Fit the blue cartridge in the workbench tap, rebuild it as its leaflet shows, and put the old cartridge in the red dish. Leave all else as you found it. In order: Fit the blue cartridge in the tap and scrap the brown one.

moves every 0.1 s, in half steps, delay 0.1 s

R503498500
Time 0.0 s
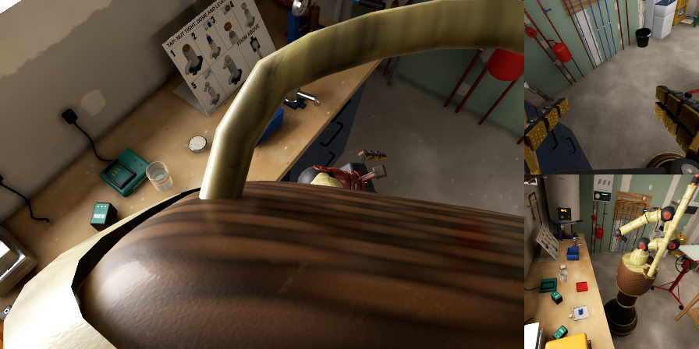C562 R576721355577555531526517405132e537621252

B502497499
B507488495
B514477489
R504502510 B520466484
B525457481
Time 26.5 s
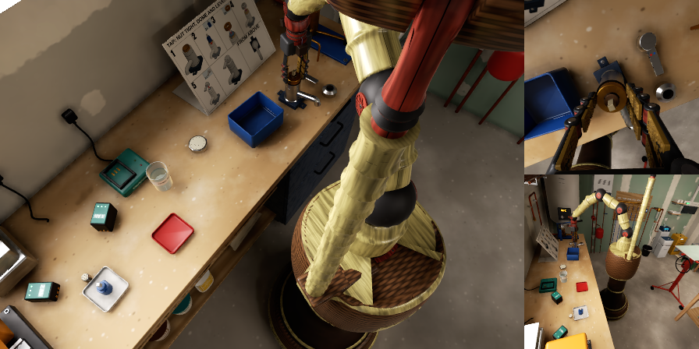C562 R519759482500600500588500547048e539621405

R501496496500498500490
R501496496500500500490
R501496496500500500490
hold
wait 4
R501496496500454500500
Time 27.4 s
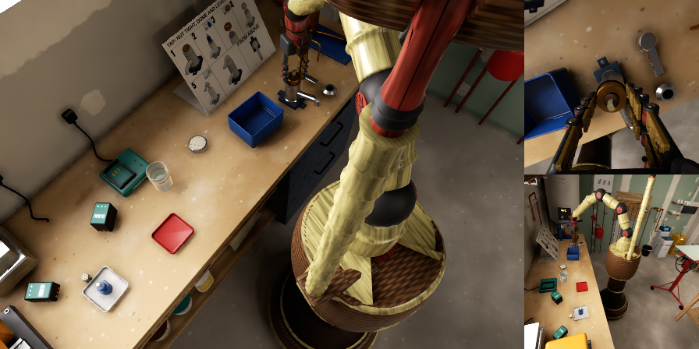C562 R519759482500600500588500547048e539621405

R501496496501408501500
R501496496500388503500
R501496496500388503500
R500496497499386501500
R500496497499386501500
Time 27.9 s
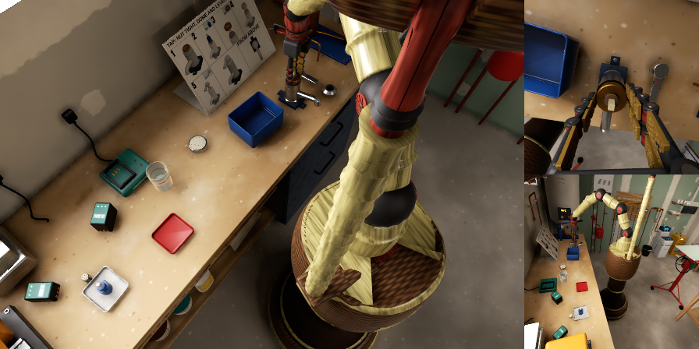C562 R519759482500600500524500597048e539621405

R500496497499388501500
R500496497499388501500
R500496497499388501500
R500496497499388501500
R500496497500388503500
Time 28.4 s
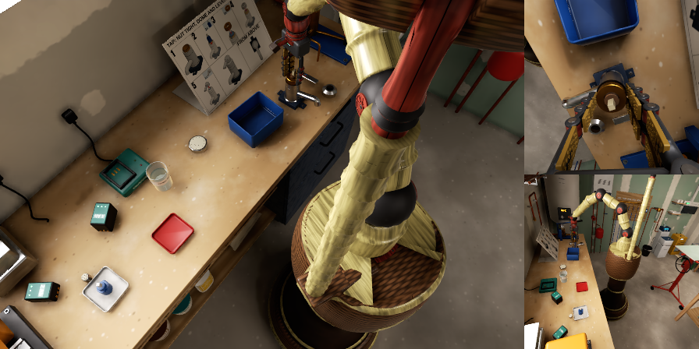C562 R519759482501600500428500569048e539621405

R501496499500388503500
R500496497500390503500
R500496497500390503500
R500496497500388503500
R500496497499388504500
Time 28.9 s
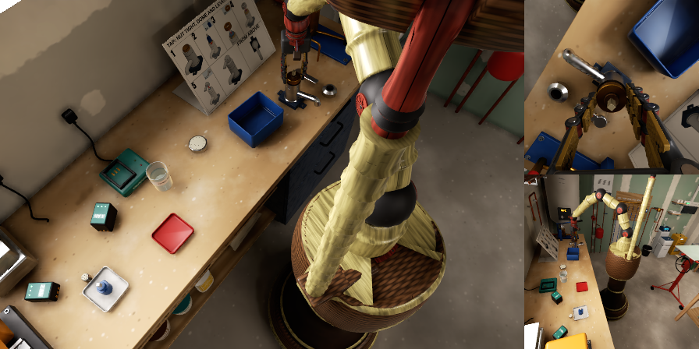C562 R519759482501600500403501474048e539621404

R500496497499388504500
R499496499497388503500
R499496499499388501500
R499496499500388503500
R500496497499388504500
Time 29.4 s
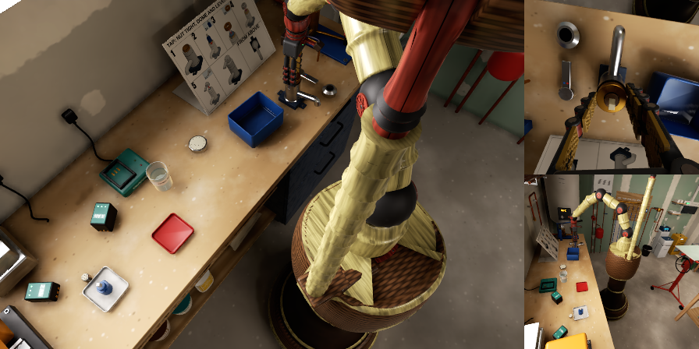C562 R519759482501600500473501404048e539621404

R500496497499388501500
R500496497500388500500
R499496496500388500500
R499496496499388501500
R499496496499388501512
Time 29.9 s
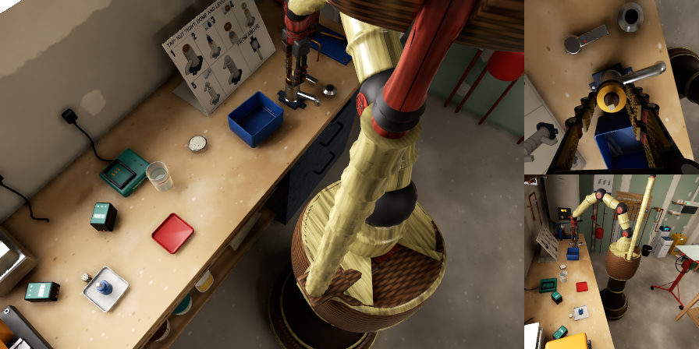C562 R519759482500600500569500428048e539621405

R499496496500390503500
R499496496500396503500
R499496496501434501500
R500496497501484501500
R501496499500542500500
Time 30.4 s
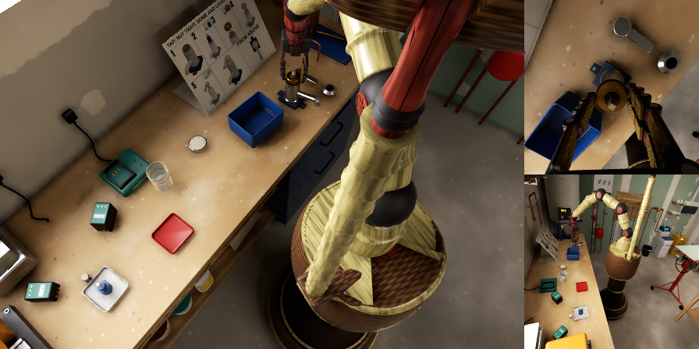C562 R519759482500600500600500500059e539621404

R501498499499588499500
R501498499500608500500
R500496497501612499500
R500494497500612497500
R500496497499612499500
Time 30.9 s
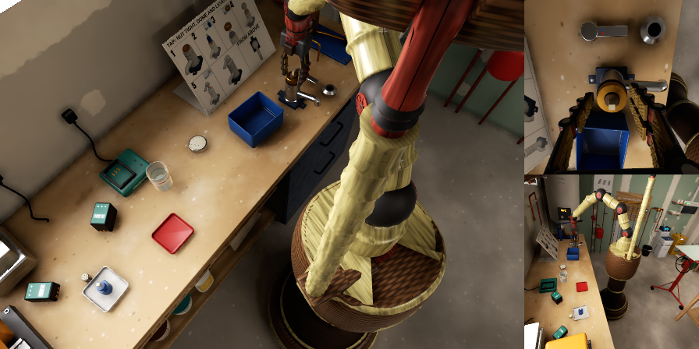C562 R519759482500600500567500426060e539621405

R500498497500612500500
R501498499501612499500
R501496499500610497500
R500496497499610499500
R500496497500612500500
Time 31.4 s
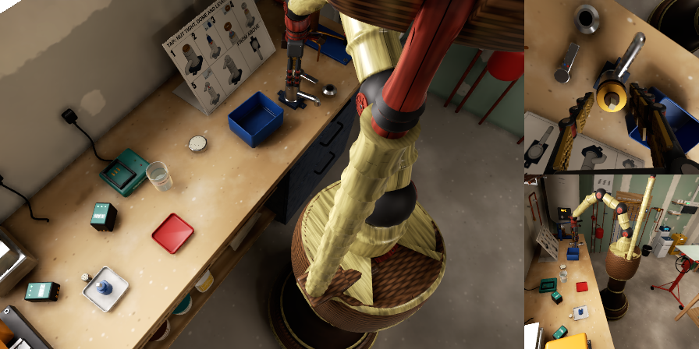C562 R519759482500600500470500404060e539621405

R501496496501612499500
R501496496500612497500
R500496497499612499500
R499496499500612500500
R501498499500610500500
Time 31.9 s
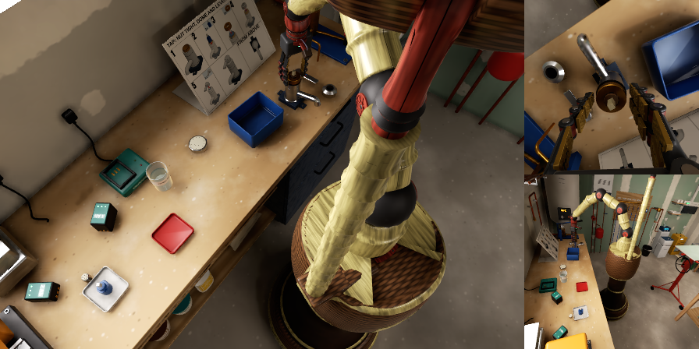C562 R519759482500600500403500477060e539621405

R501498496499610499500
R500496497499612499500
R499494499500612497500
R501496499501612499500
R500496497501610499500
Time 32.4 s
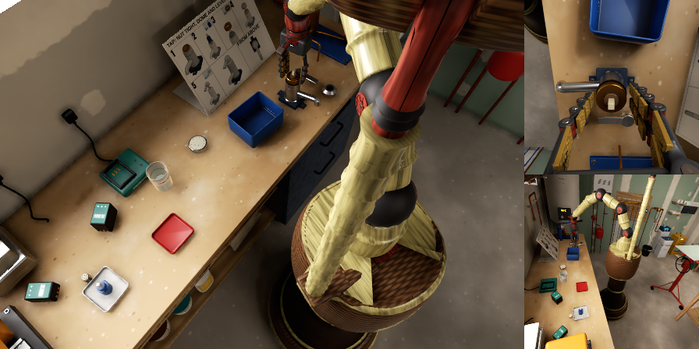C562 R519759482500600500431500572060e539621405

R500496497500610500500
R500496497499612499500
R501498499499612499500
R500498497501612499500
R500496497501612499460
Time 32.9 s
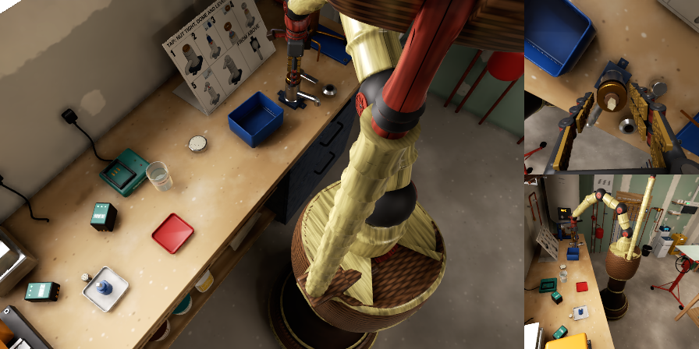C562 R519759482500600499526501596060e539621405

R500494497501610499460
R500496497499604499460
R500498497500566500500
R501498499500524500460
R500496497500502500460
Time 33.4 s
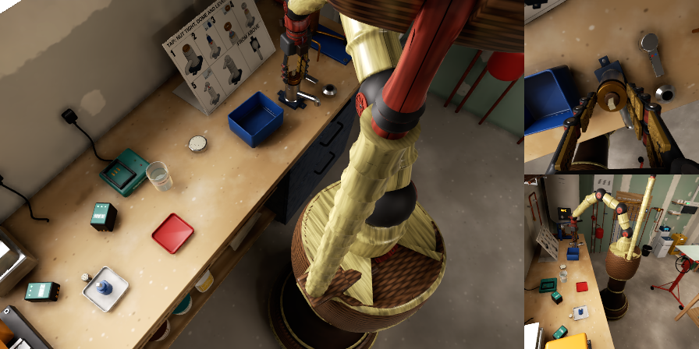C562 R519759482500600500588500547048e539621405

R500496497500498500490
R500496497500500500490
R500496497501500499490
hold
hold
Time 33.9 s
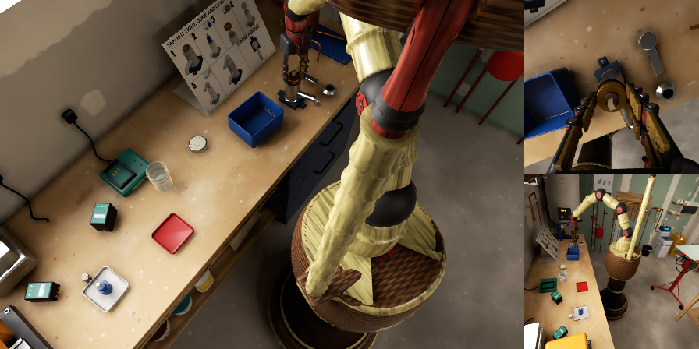C562 R519759482500600500588500547048e539621405

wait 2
R500496497500454500500
R500496497501408501500
R500496497501390501500
R500496497501388501500
R500496497500388503500
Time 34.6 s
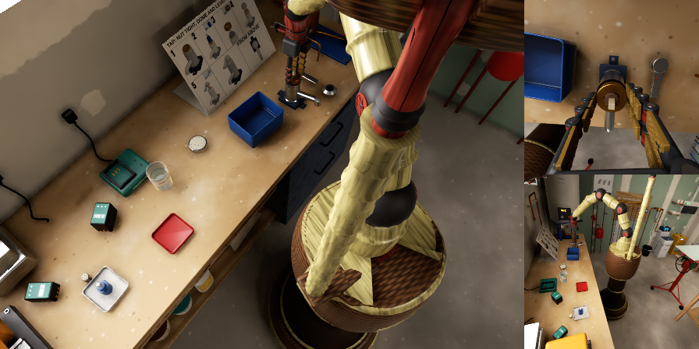C562 R519759482500600500533500594048e539621405

R500496497500388503500
R500496497500388503500
R500496497499388501500
R500496497501390501500
R500496497501390501500
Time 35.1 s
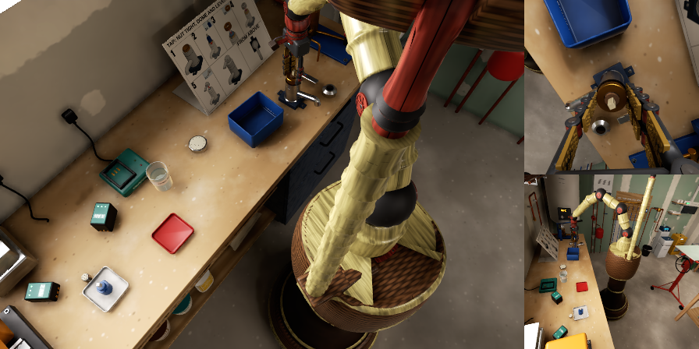C562 R519759482500600500436500577048e539621405

R500496497500388503500
R500496497500388503500
R500496497500388503500
R499496496500388503500
R499496496500388503500
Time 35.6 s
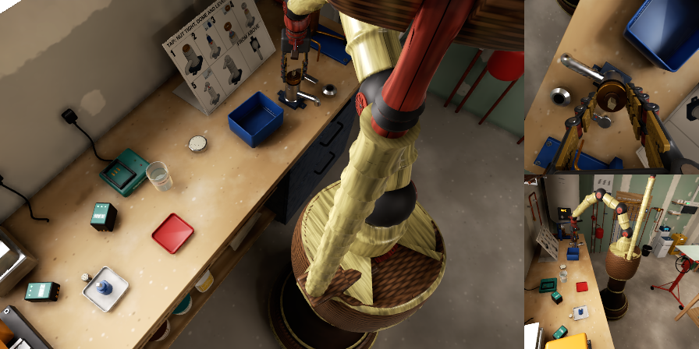C562 R519759482501600500401501484048e539621405

R499496496499388504500
R500496497499388504500
R500496497499388504500
R500496497497390503500
R500496497499390501500
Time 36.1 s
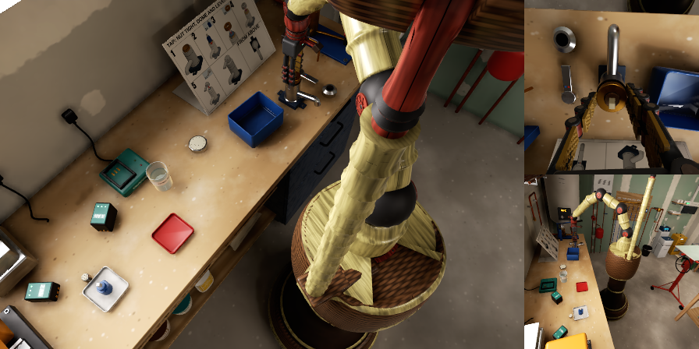C562 R519759482500600501463501407048e539621404

R500496497499388501500
R500496497499388501500
R500496497499388501500
R500496497499388501500
R500496497499388501500
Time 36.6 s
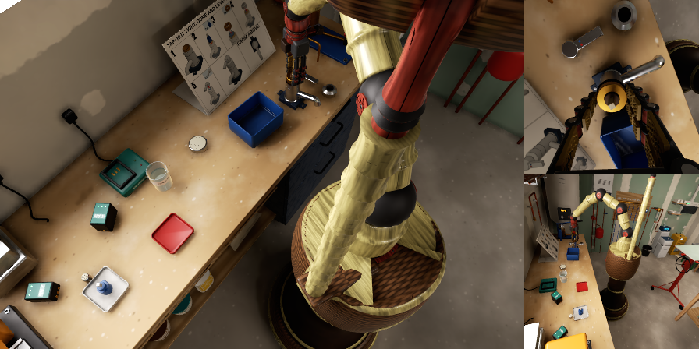C562 R519759482500600500561500421048e539621404

R500496497499388501512
R500496497500388500500
R500496497500396500500
R500496497501434501500
R500496497500482500500
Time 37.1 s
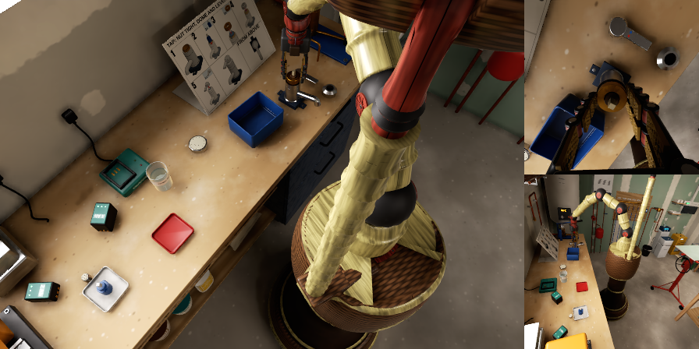C562 R519759482500600500600500499050e539621405

R500496497500542500500
R500496497500588500500
R501496499500610500500
R503496497499612499500
R500498497500612497500
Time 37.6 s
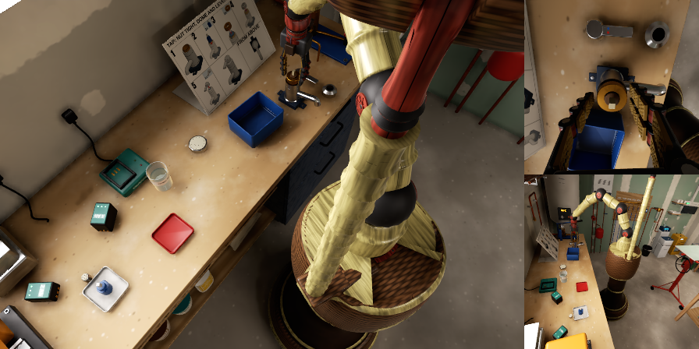C562 R519758482500600500574500433060e539621405

R500498497500612497500
R500496497501612499500
R501496499501610499500
R500496497500610500500
R500496497499612499500
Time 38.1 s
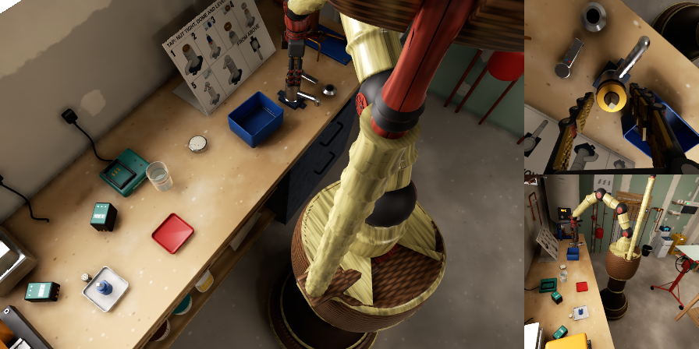C562 R519759482500600500480500402060e539621404

R500496497499612499500
R500498497500612497500
R501498499501612499500
R500496497500610500500
R500494497500610500500
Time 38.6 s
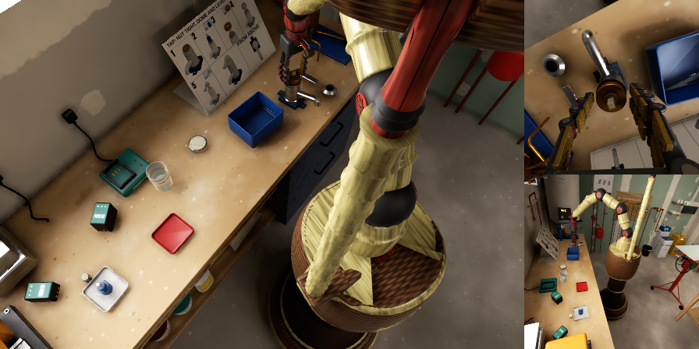C562 R519759482500600500406500467060e539621405

R500496497499612499500
R501496499499612499500
R501498499500612497500
R500496497501612499500
R499496496501610499500
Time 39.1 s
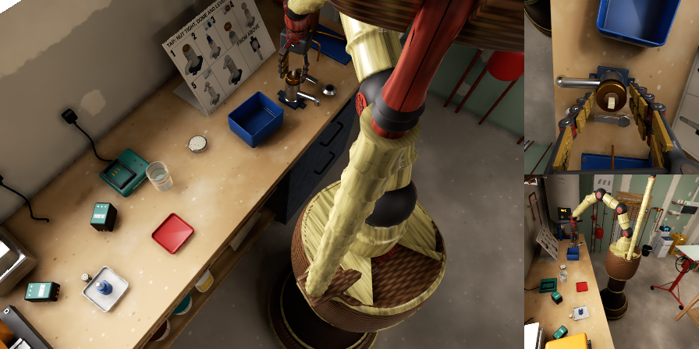C562 R519759482500600500424500565060e539621405

R501496496500610500500
R500496497500612500500
R501496499499612499500
R501496499500612497500
R500498497500612497500
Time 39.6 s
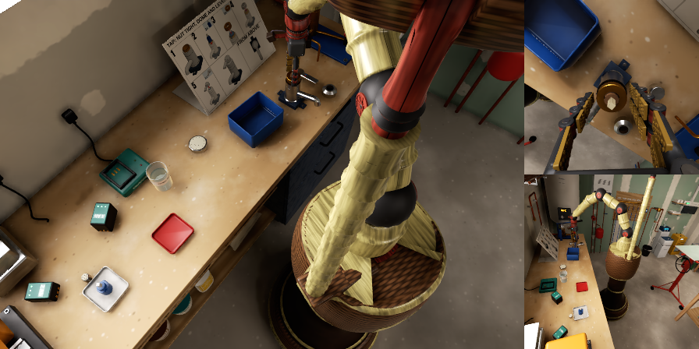C562 R519758482500600500517500599060e539621405

R499496496501610499460
R500496497501610499460
R500496497500604500460
R500498497500566500500
R501496499500524500500
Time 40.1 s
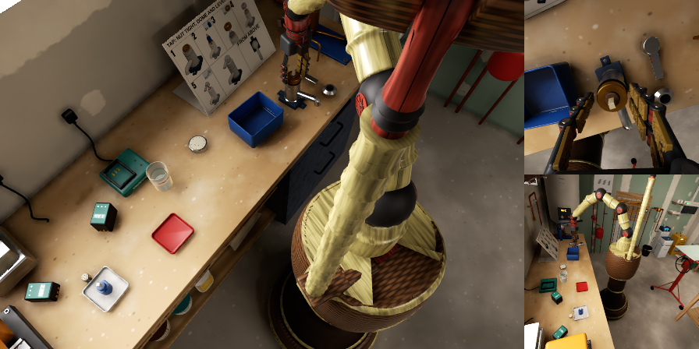C562 R519758482500600500587500549056e539621405

R501496499500504500460
R500496497500492500460
R500496497501458501490
R500496497501420501490
R500494497501402501490
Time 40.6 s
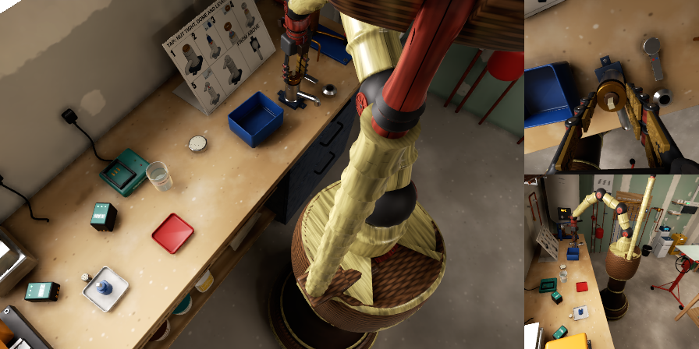C562 R519758482500600500570500571048e539621405

R500494497500398500500
R500494497501398501500
R500494497500398503500
R500492497500398503500
R500492497500398500500
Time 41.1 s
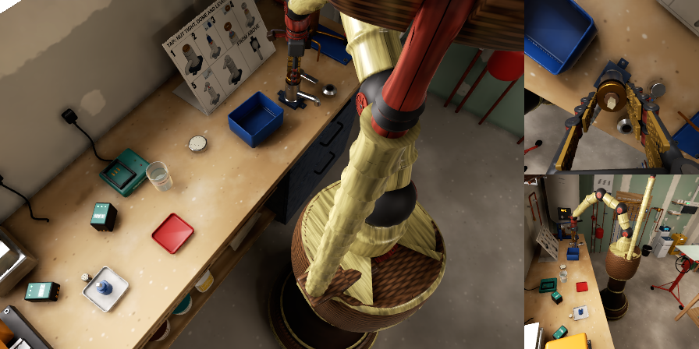C562 R519758482500600500484500599048e539620404

R500492497499400501500
R500492497500400503500
R500490497500398503500
R499490496501398501500
R499492496501398501500
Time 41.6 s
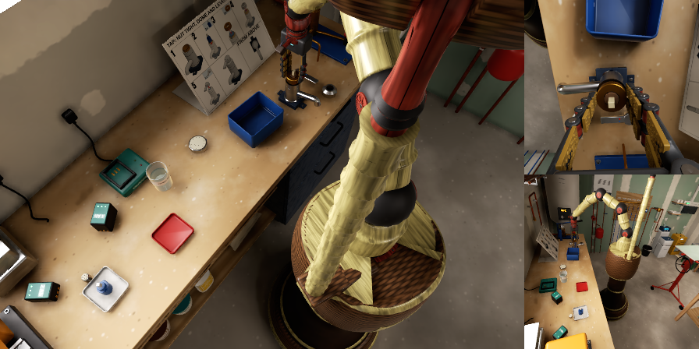C562 R519757482500600500411500545048e539620404

R500496497500398500500
R500498497500400500500
R500498497499406501500
R500496497500440500500
R500496497500478500500
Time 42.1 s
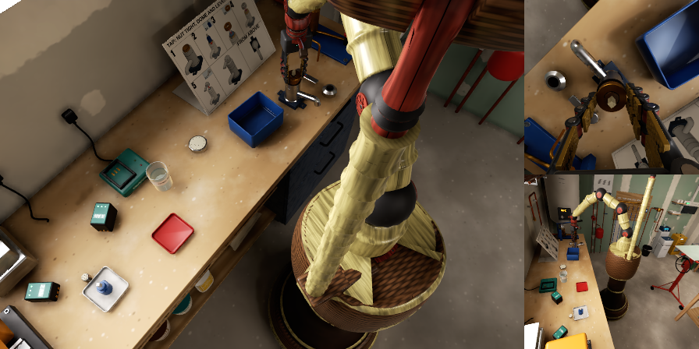C562 R519757482500600500406500466048e539620404

hold
hold
R500478497
R500458497
R500440497
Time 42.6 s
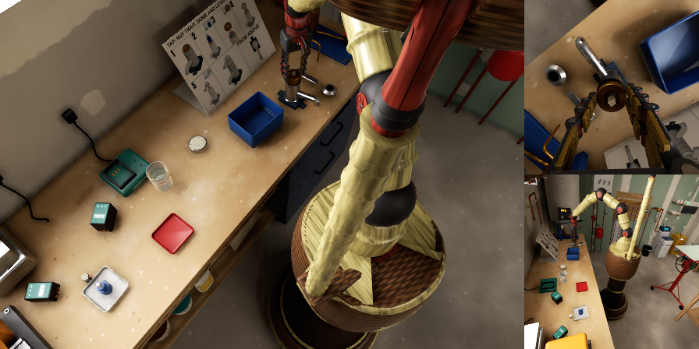C562 R519754482500600500406500465048e539618403

R496434499500504500500
R478452515500528500500
R457478531499554499500
R446510539499568499500
R443530542500572500500
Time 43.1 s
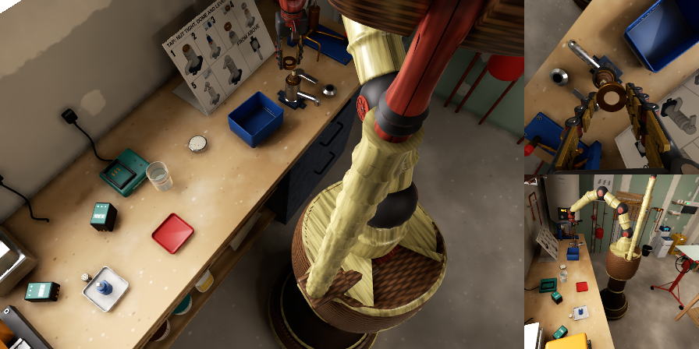C562 R512745488500600499400500497048e536619404

R448550536503568500500
R454566531503562500500
R462584525503554500500
R471598522501542501500
R480604512501528501500
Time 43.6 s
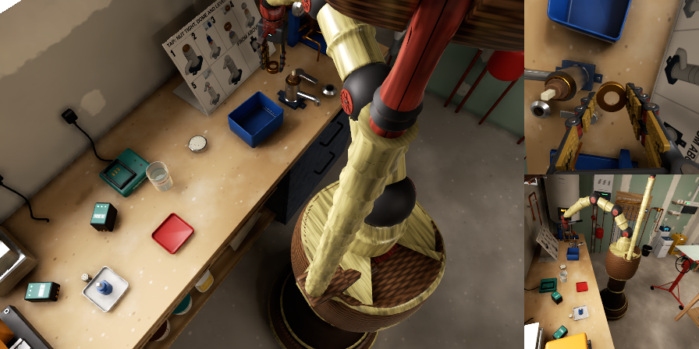C562 R500765497501600499413501549048e528636416

R489600506501516501500
R496580501504508501500
R500560497
R503538494
R504524496501500501518
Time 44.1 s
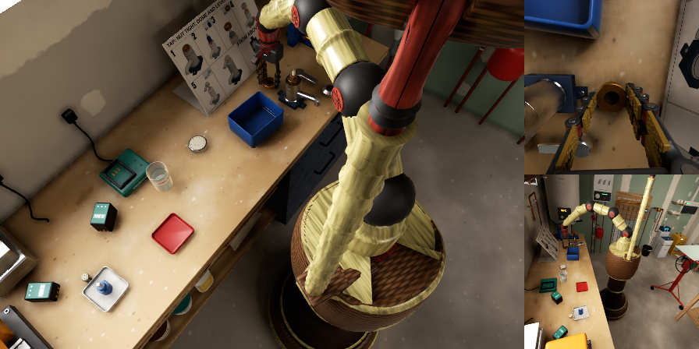C562 R498786498500600500417500556048e525649421

R501510499
hold
R500498497500498500500
hold
R501498499
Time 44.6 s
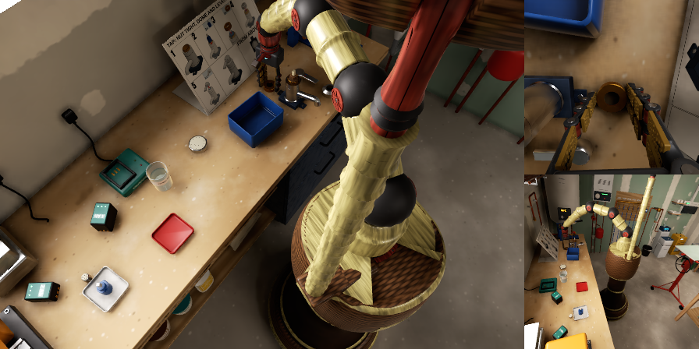C562 R498788498500600500417500555057e525650422

hold
hold
hold
hold
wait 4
R501470499
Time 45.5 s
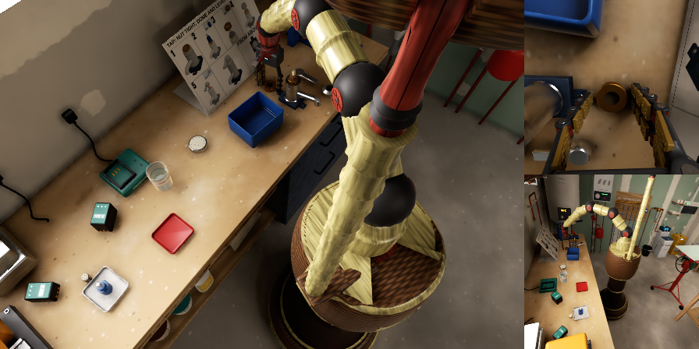C562 R498788498500600500417500555066e525650422

R503440497500502500466
R504408499500506500500
R507394493497512500500
R513386490497524503500
R519390483493538504500
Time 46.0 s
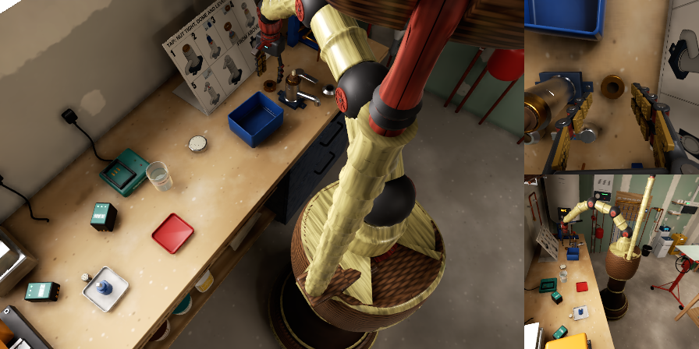C562 R499768497499600500420499561061e529635415

R525402477489552509500
R531418474485562516500
R535436470483570523500
R536446471484574531500
R535458470487574540500
